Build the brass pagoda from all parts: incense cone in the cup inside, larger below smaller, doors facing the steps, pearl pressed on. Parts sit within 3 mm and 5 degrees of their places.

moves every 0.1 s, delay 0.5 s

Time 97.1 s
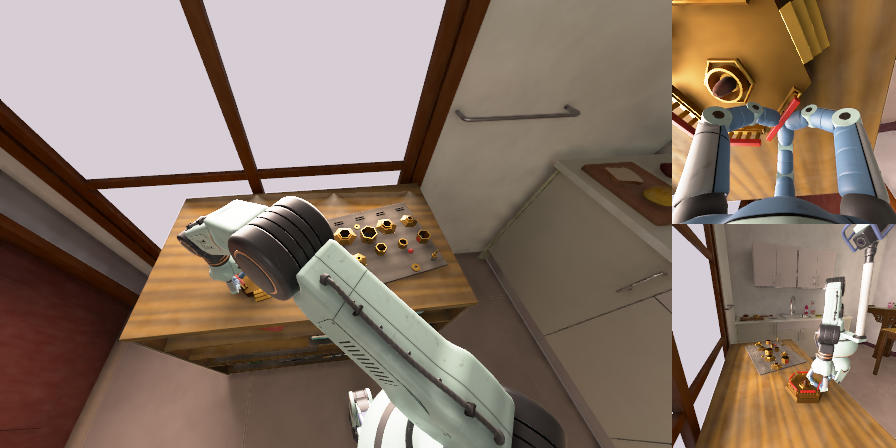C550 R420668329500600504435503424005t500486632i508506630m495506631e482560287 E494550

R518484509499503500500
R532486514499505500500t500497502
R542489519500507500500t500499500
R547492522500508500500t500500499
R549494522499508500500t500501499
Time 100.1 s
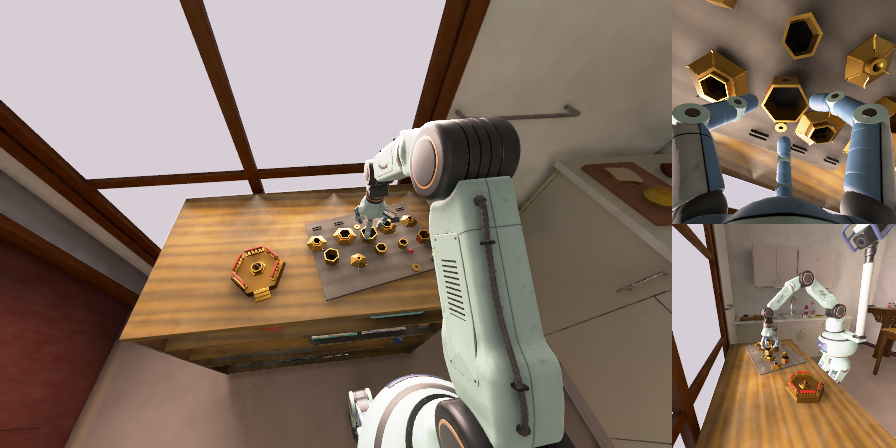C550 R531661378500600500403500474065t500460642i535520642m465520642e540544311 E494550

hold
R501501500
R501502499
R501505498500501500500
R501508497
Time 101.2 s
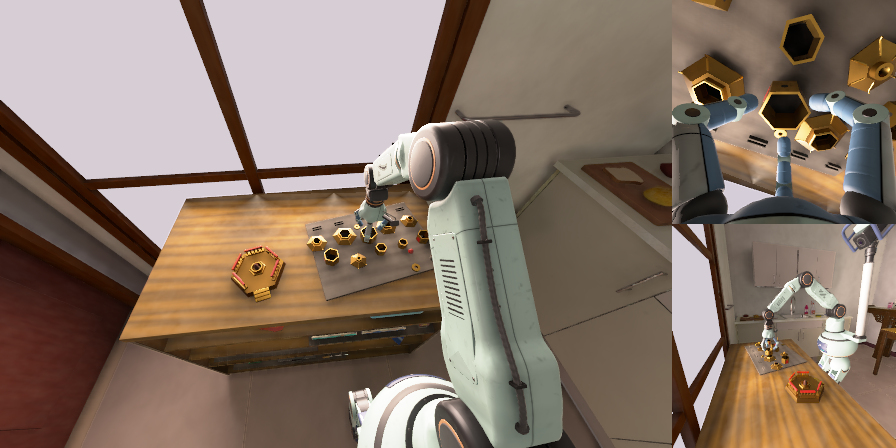C550 R531665377500600500403500475065t500460642i535520642m465520642e540546312 E494550

hold
hold
hold
Rt500505496i496498494m505497494
Rt500506493
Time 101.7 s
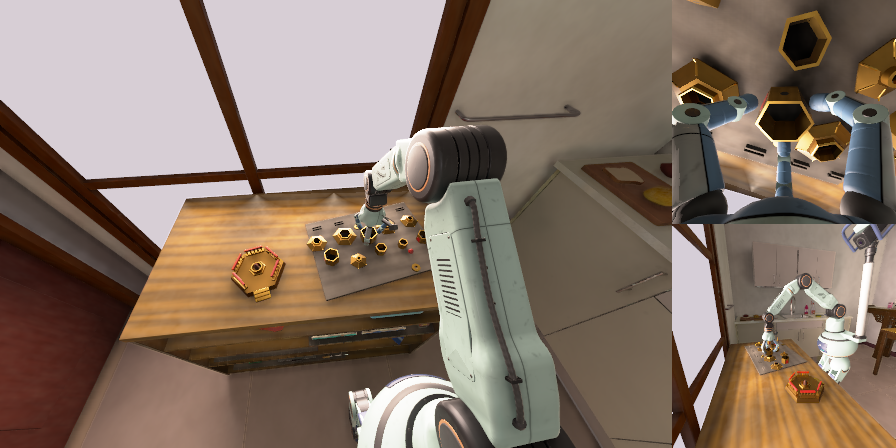C550 R531670377500600500403500475065t500460642i535520642m465520642e539548314 E494550

Rt500505494i496498494m504497494
Ri496498495m504498495
Ri496497496m504497496
Rt500501502i498499500m502499500
Rt500502504i495497500m505497500
Rt500507502i490495498m509495498
R500497500t500508500i488494496m511494496
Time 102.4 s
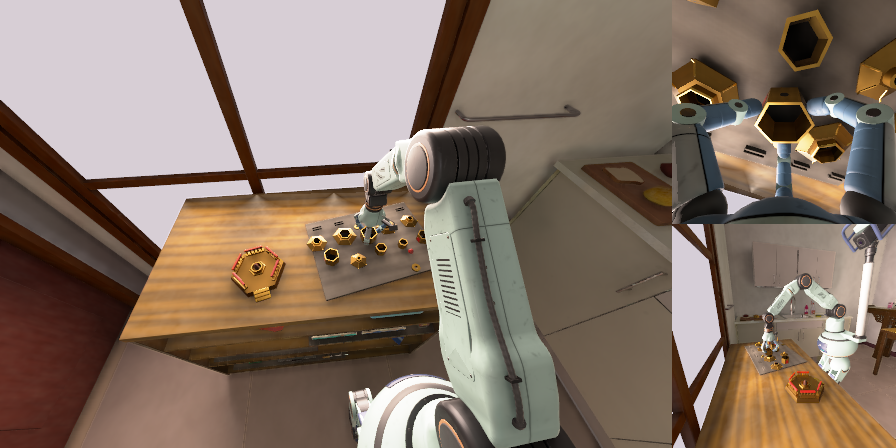C550 R531670377500600500403500475054t500465636i530518636m470517635e539548314 E494550

R500493500t500508498
R498488499t500508497
R495484498500502500500i490495496
R486482495500506500500
R473482490500512500500t500508496
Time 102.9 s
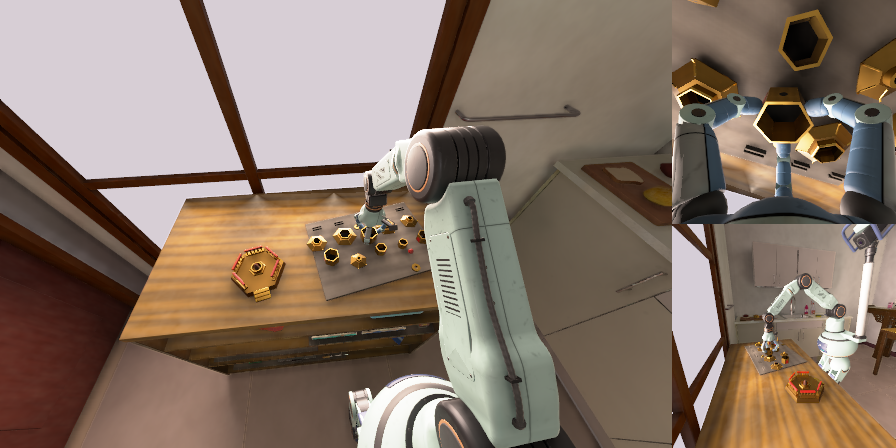C550 R531669377500600500403501475051t500466640i529516636m471516635e539548314 E494550

R461484486500517500500
R454487483500520500500
R449490481499522500500
R448492481499522500500
R448494481500522501500
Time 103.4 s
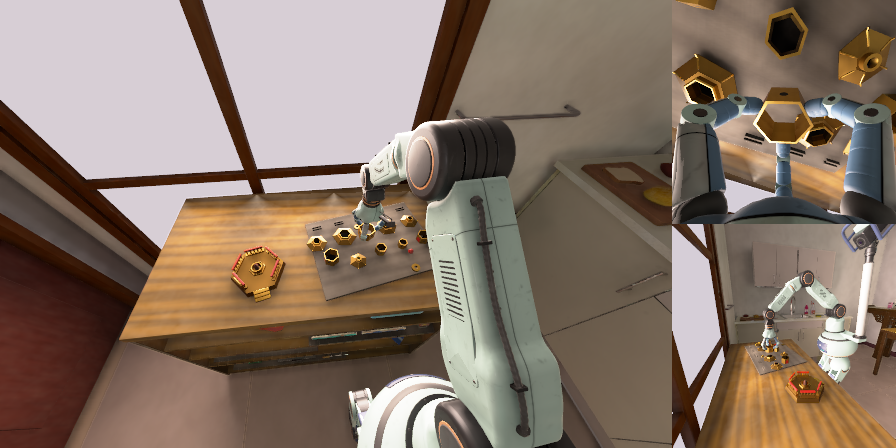C550 R527662375500600501402500482051t500466640i529516636m471516635e538544311 E494550

R448495481500522501500t500509497i491494497m510495497
R447496480500523500500
R448497481500523500500
R448498481500522501500
R448499481500522501500
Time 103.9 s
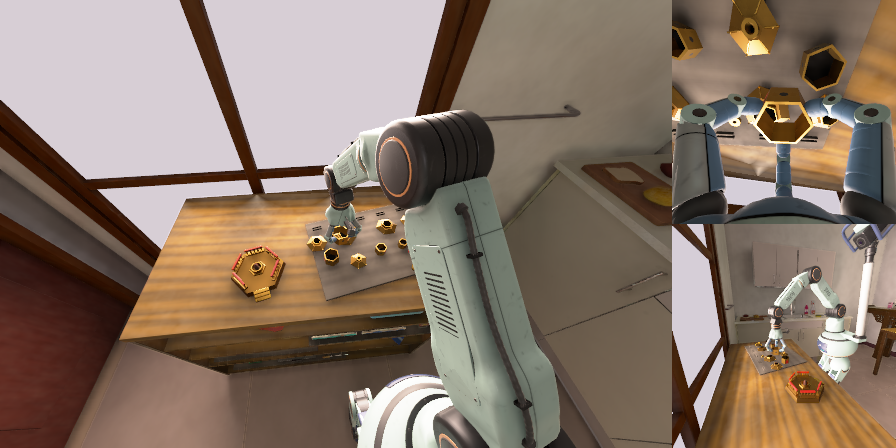C550 R498656365501600500403501524050t500466639i529516636m471516635e524539303 E494550

R449500481500523500500
R449500481500523500500
R449500481500522501500
R449500481500522501500
R451501482500521501500
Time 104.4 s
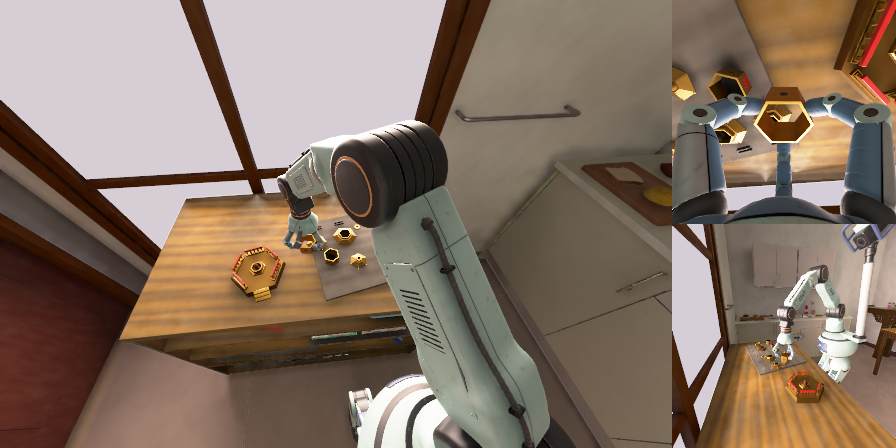C550 R469655355501600500421500562051t500466640i529516636m472516636e510541298 E494550

R456502484500519501500
R468502488500514500500m508494497
R482501494500508500500
R493501498500504501500
R498502499
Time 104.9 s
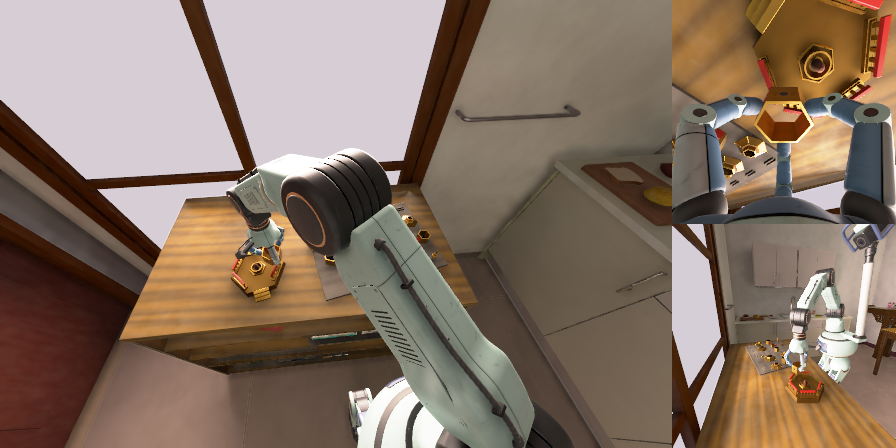C550 R442655345501600500453500588051t500466640i529516636m472516636e496549294 E494550

R500503500
R500502500
hold
R500500500
Ri491495497m509495497
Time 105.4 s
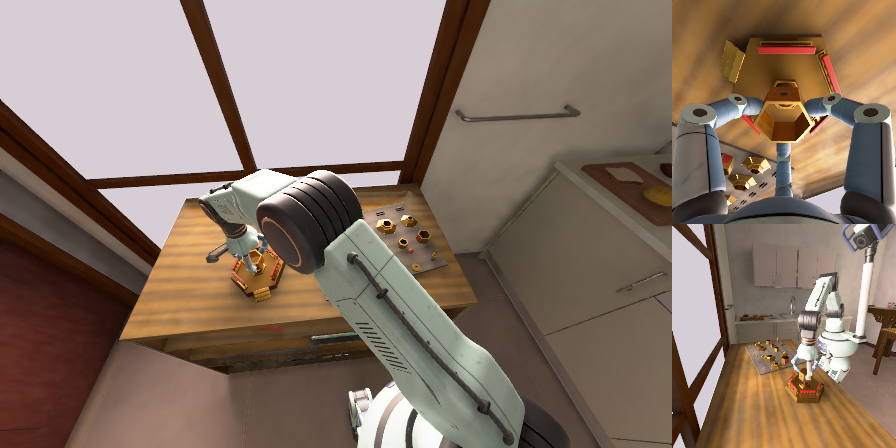C550 R432656341501600500467500594051t500466640i529516636m471516636e491553292 E494550

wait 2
R500500500
R500501501499500499500
R500504502498500499500
R499507503498500500500
R499508502
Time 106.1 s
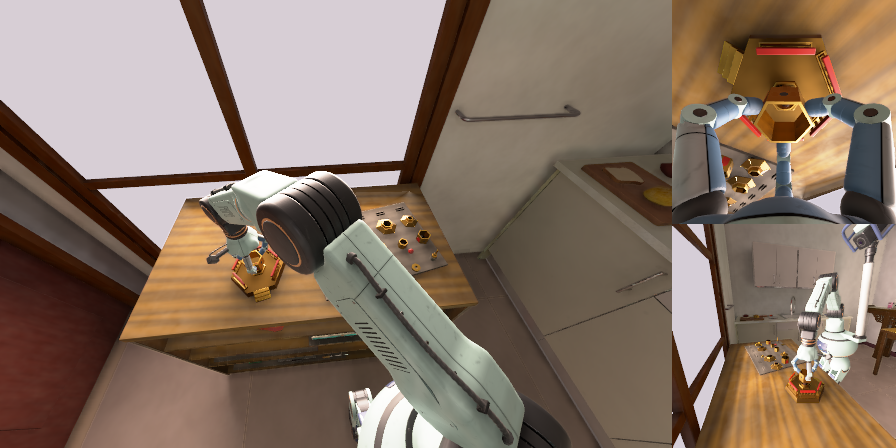C550 R432657341500600500466500594051t500466640i529517636m471516636e491554292 E494550

R500508501
R501509500
R500509500
R500508500
R500507500
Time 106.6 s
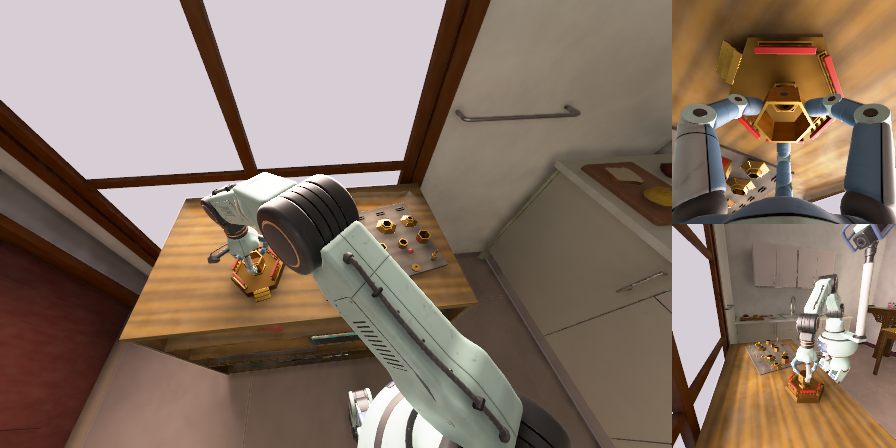C550 R432660342501600498466502594051t500467640i529517636m471516636e490557294 E494550

R500507500
R500506500
R500505500
hold
R500502501
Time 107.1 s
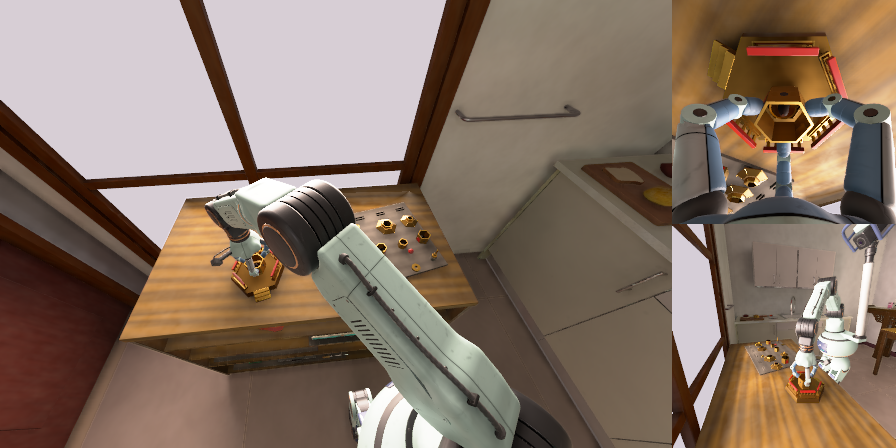C550 R432664342501600498466502594051t500467640i529517636m471516636e489559295 E494550

hold
hold
R500501500t500508496i493496498m506496498
R500500500t500502499i498499499m502499499
Rt500498501i501500501m499500501
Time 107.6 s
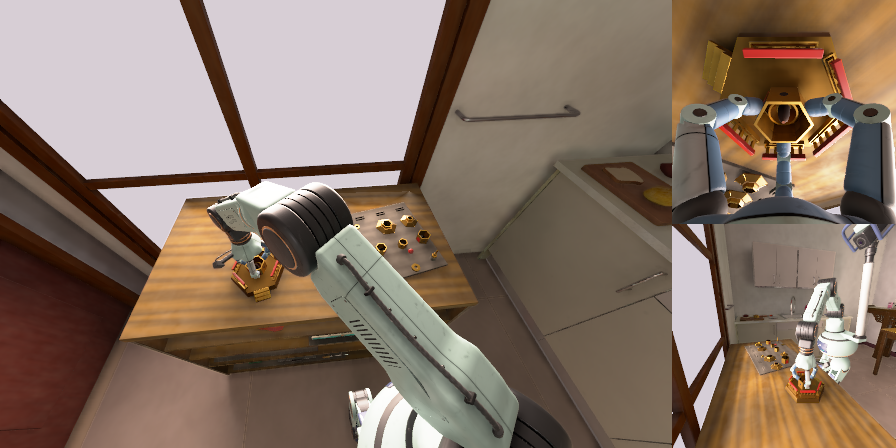C550 R432667342501600498466502594051t500466640i529516636m472516636e488561295 E494550

R500498501t500496504i503501504m498501504
R500495500t500497504i503502505m497502505
R500492500t500499503m498501504
R500489500499500499500t500499501m498501502
R502487501t500499499i501501500m499501501
R509487504500501500500t500498498i501501500m498501500
R518488509501502500500m499501500
R531491515501504500500m499501500
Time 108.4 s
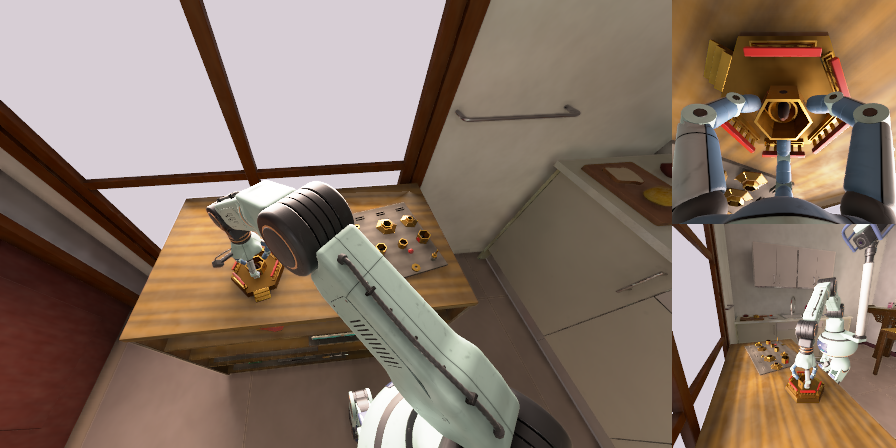C550 R432665342501600498466502594059t500462643i533518641m468518640e489560295 E494550

R541494520500506500500
R547498522500507500500
R547500523501506500500
R548501523501506500500
R548503523500507500500
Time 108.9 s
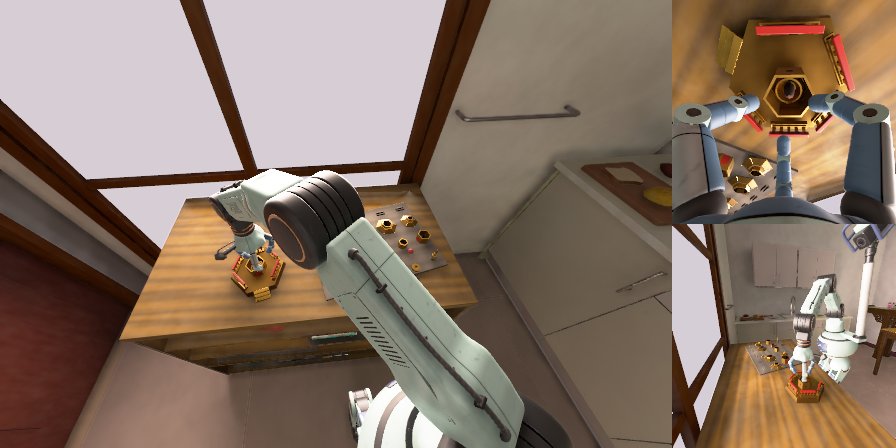C550 R437659345501600498468502595062t500461642i534519641m467519641e492556295 E494550

R547505523500507499500
R548505524501507499500
R548505523501506500500
R547506523501506500500
R548507523501507500500
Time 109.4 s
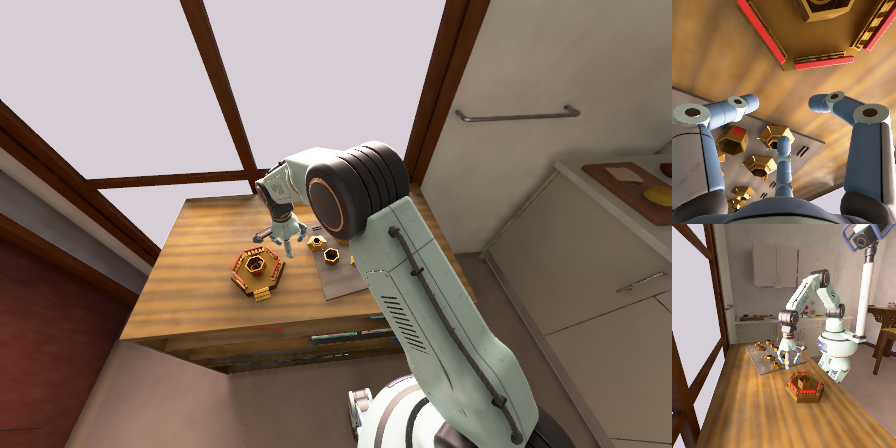C550 R465659358500600499482501598062t500461642i534519641m467519641e508547302 E494550

R547507522501507500500
R542506520500506500500
R535506517500505499500
R523505511
R512505506501501500500
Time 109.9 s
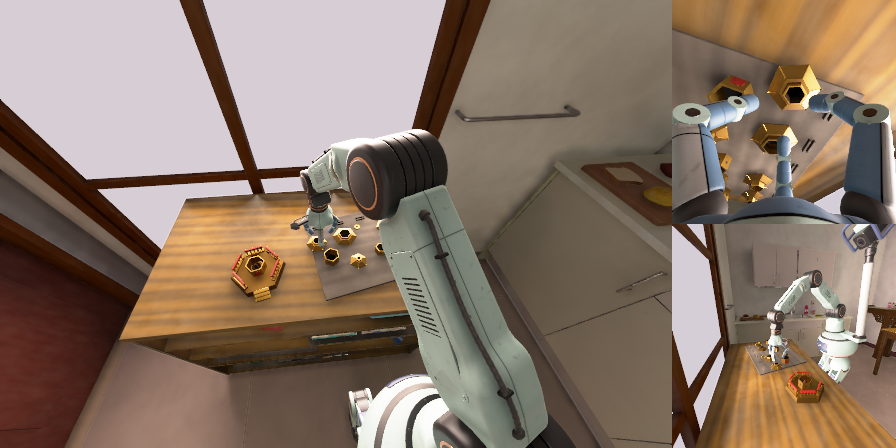C550 R489661370500600500493500600062t500461642i534519641m466519641e518547307 E494550

R504504502
R501504500
hold
R499501500
hold
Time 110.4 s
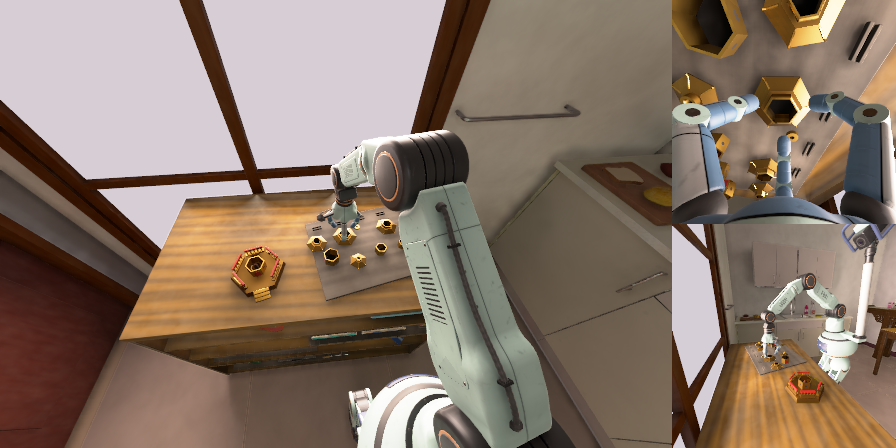C550 R507665378500600500501500600062t500461642i534519641m466519641e527549312 E494550

hold
hold
R501504499t500504496i496498494m504498494
R501508498t500505493
R501510498i496498494m504498494
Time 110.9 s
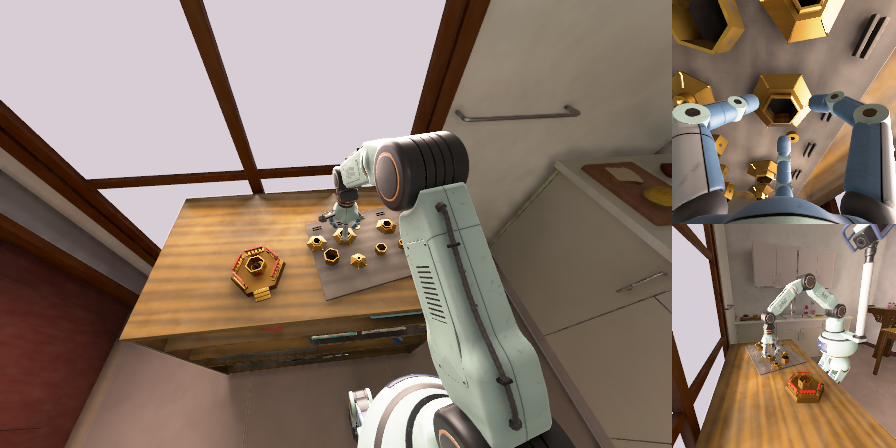C550 R508666378500600500502500600062t500461642i534519641m466519641e528550313 E494550

R500510499i498499497m502499497
R500510500t500501499
R500509500t500501499
R500507500t500501503i498498499m502499499
R500505500t500503502i494496497m506497497
Rt500506500i490494495m510494495
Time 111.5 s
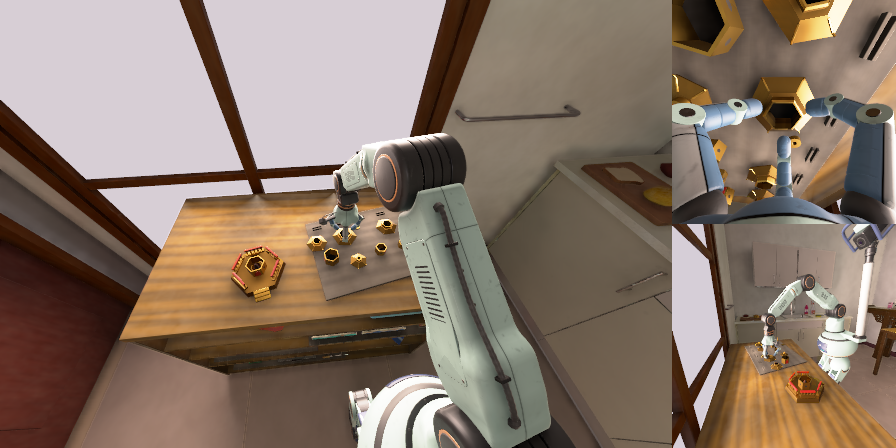C550 R508670378500600500502500600052t500466635i529517635m471517635e528552314 E494550

R500505500500500499500i493496497m508495497
Rt500504498i494497498m506496498
Rt500503498i496498499m504498499
Rm504497498
Rt500507498i491495496m509495496
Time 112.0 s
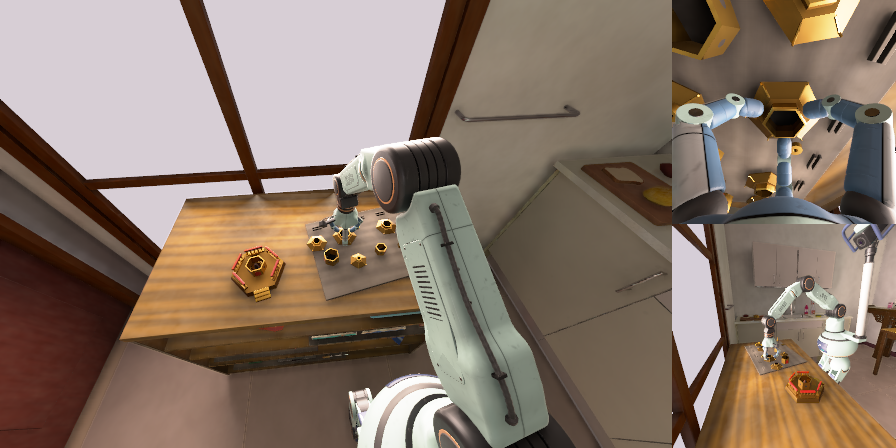C550 R508672378500600500502500600044t500468635i525514632m475515632e527553315 E494550

Rt500511496i485492492m515492492
Rt500512495i484491491m516491491
R500502500
R500496500t500507498i485493492m515493492
R498490499
R491483496500499500500i485494492
R482479491500497500500
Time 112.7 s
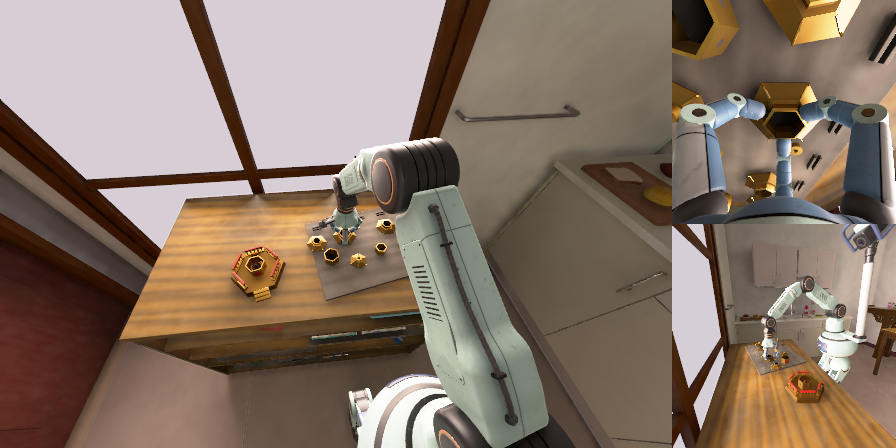C550 R508672378501600500501500600040t500470632i524513631m476513631e527554315 E494550

R469479485500495500500
R459481480500494500500
R453484477500494500500
R452488477500494500500
R453491477499494500500
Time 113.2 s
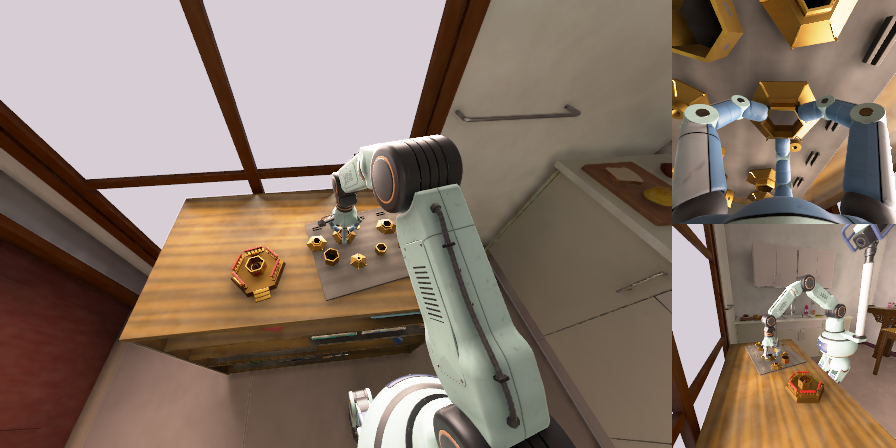C550 R506668377501600500500500600037t500473632i523511631m477512631e526550312 E494550

R452492476499494500500
R452494477500493501500
R452496477500493501500
R452497476500494500500
R452497477500494500500
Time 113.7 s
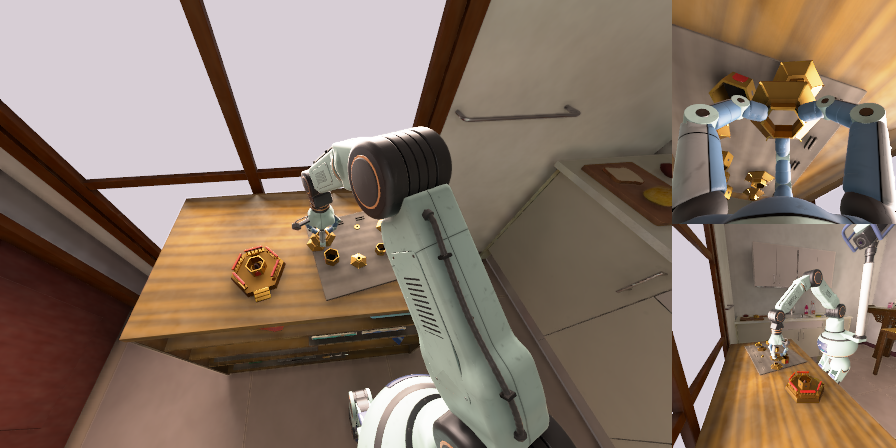C550 R483660366501600501489500599037t500473632i523511631m477512631e514545304 E494550

R453497477500493500500
R454498477499493501500t500508496i485495492m516495492
R458499479499494501500
R464500482500495500500
R477499489
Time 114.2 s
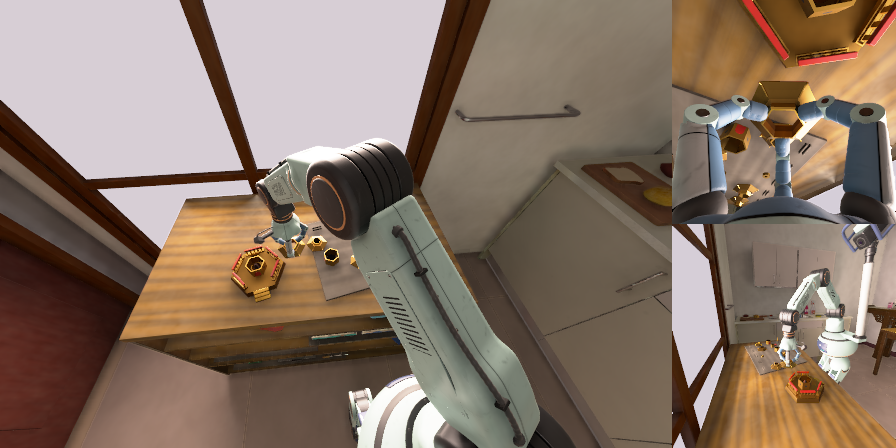C550 R459658354501600500479500598037t500473632i523511631m477512631e504547299 E494550

R488499494500499501500
R496500498
R499502500
hold
R501501500
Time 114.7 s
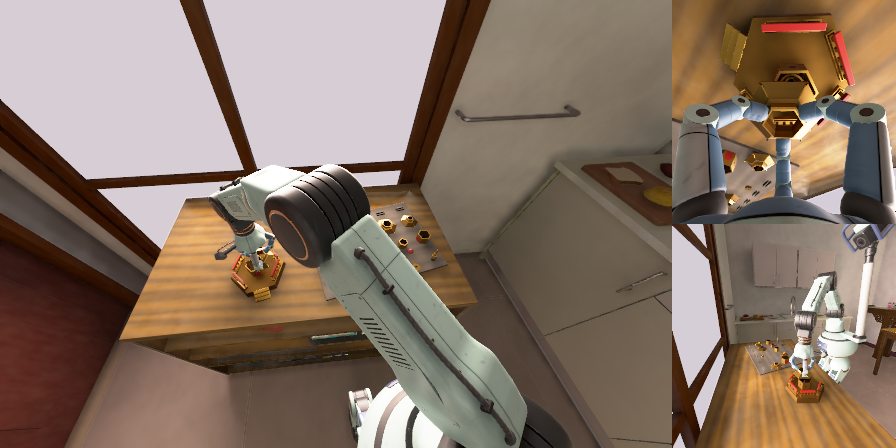C550 R434657342501600500467500594037t500473632i523512631m477512631e491554292 E494550

R501500500
hold
hold
R499502501499500499500
R499504502
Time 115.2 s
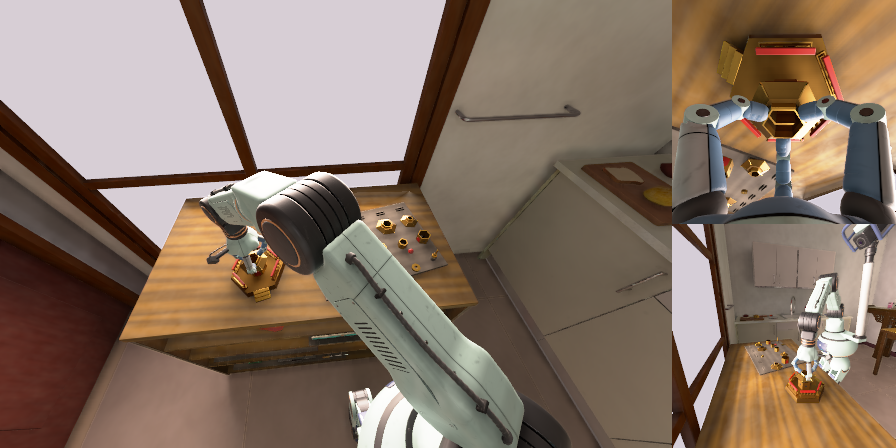C550 R432658341500600500467500594037t500473632i523512631m477512631e491554292 E494550

R499505502499500500500
R500504501
R500504500
R500504500
R500503500
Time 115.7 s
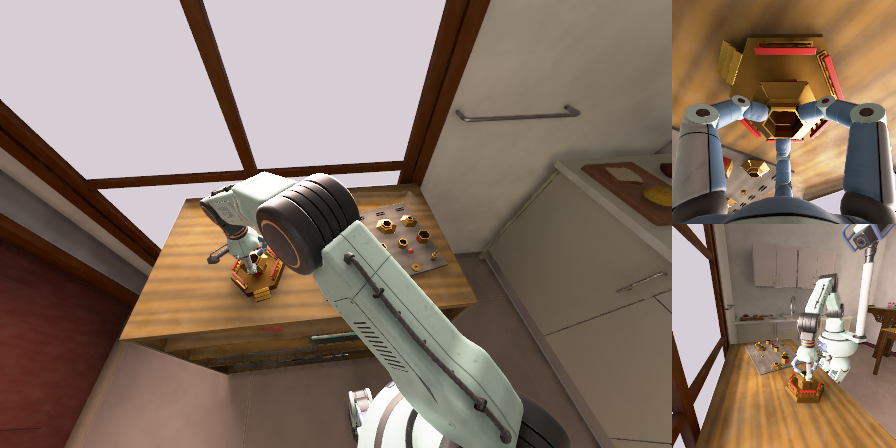C550 R432659342501600499467501594037t500473632i523512631m477512631e490555293 E494550

R500502500i484495492
hold
hold
Rt500504498i491498496m508497496
Rt500499500i499500500m501500500
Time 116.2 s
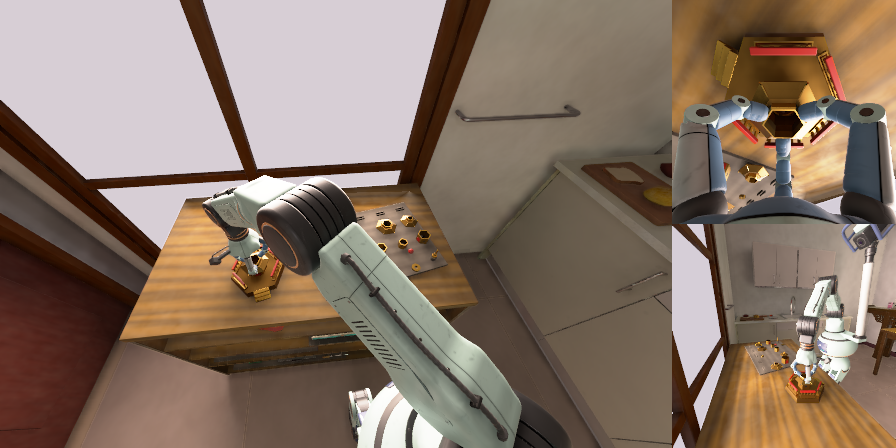C550 R432662342501600499467501594037t500473632i523512631m477512631e489558294 E494550

R500500500t500498500i502501500m498501500
R500499500t500496500i503502500m497502500
R500495500t500493504i508505507m492505507
R501490500t500491506i509506508m492506508
R503487500500501500500t500494506i506504506m495504506
R508486501500502500500i502502502
R520488504500506500500t500500501
R533493506500510500500
R543496508500512500500
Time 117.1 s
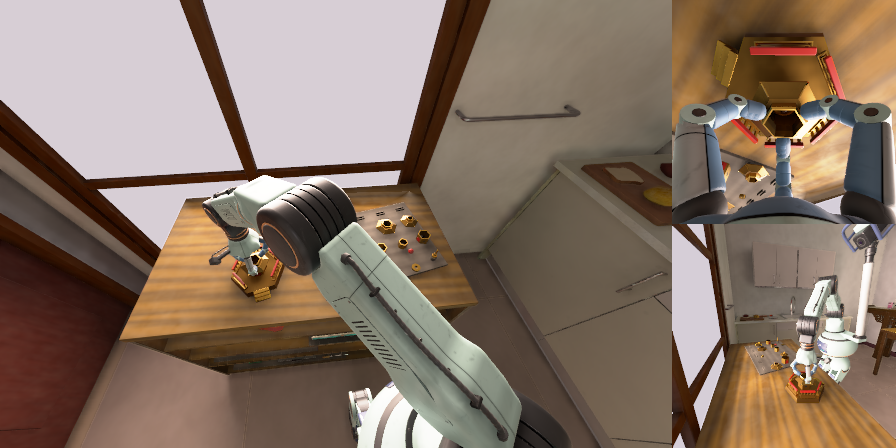C550 R432660342501600499467501594049t500467634i528515635m471516635e490556293 E494550

R548499509500514499500
R550502509500515499500
R551505509501515500500
R551507509501515500500
R550508509500515500500
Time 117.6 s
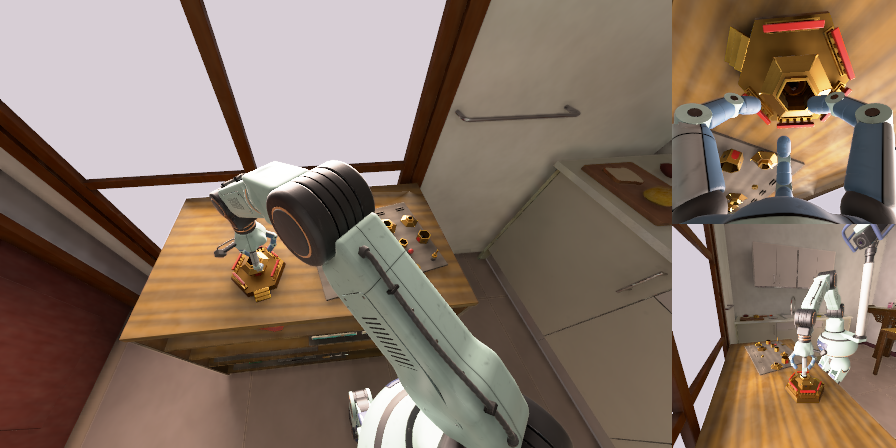C550 R440655344500600499475501597058t500463639i532518639m468518639e496549293 E494550

R551509509500515499500
R549510509500514499500
R545510509501513500500
R538509507501512500500
R525507504500508499500
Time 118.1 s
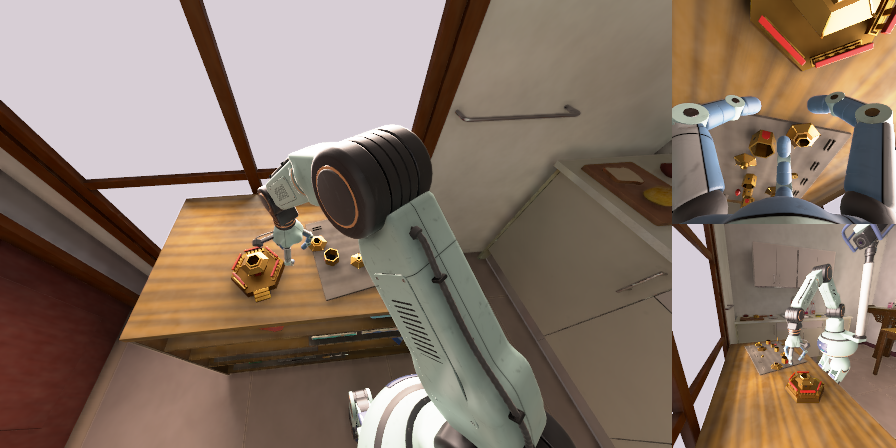C550 R470657349500600500505500600058t500463638i532518639m468518639e512539297 E494550

R513506502500504499500
R504505501
R501504500
R500503500
R500502500
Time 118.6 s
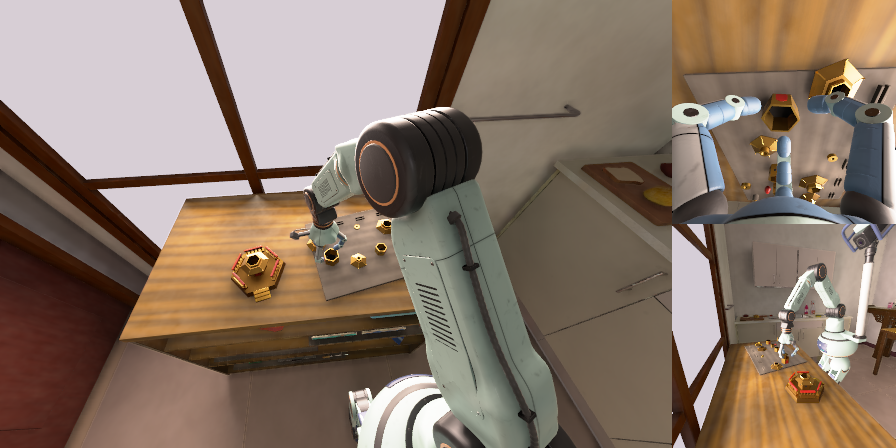C550 R494662353500600500529500596058t500463638i532518639m468518639e521537300 E494550

hold
hold
R499504499
R499508498
R500511498
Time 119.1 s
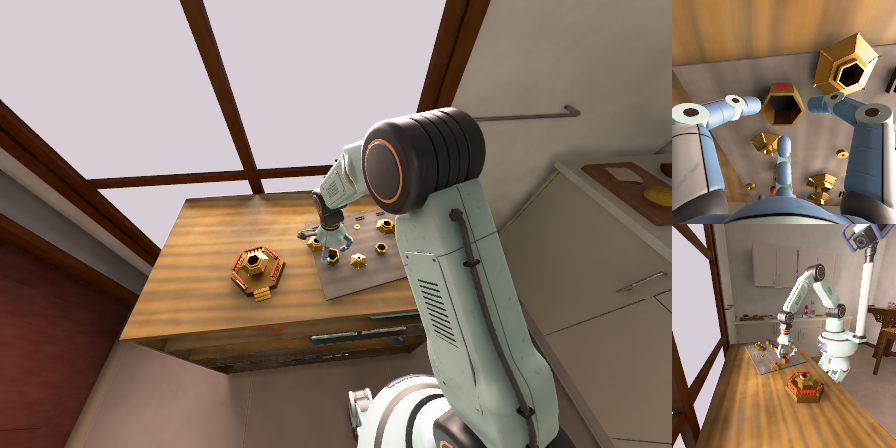C550 R496664353500600500531499595058t500463638i532518639m468518639e522538301 E494550

R500511499
R500510500
R500509500
R500507500
R500505500
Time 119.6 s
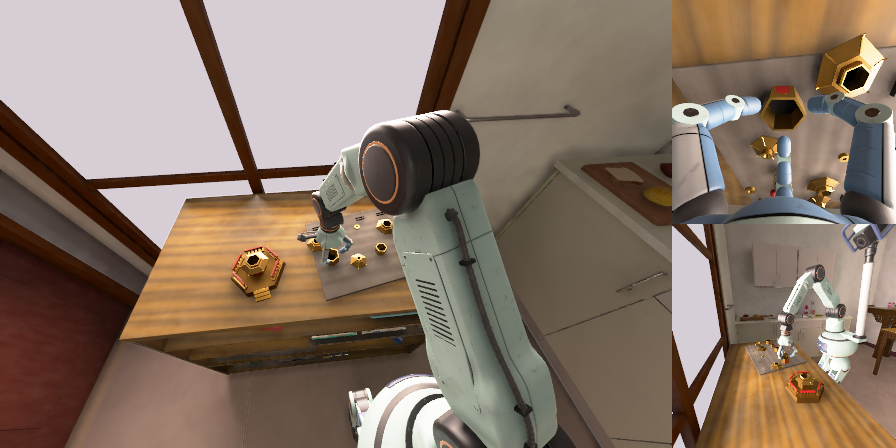C550 R496667353500600500531499595058t500463638i532518639m468518639e521539302 E494550

hold
R500501500
hold
hold
Rt500502498i495498494m504498494
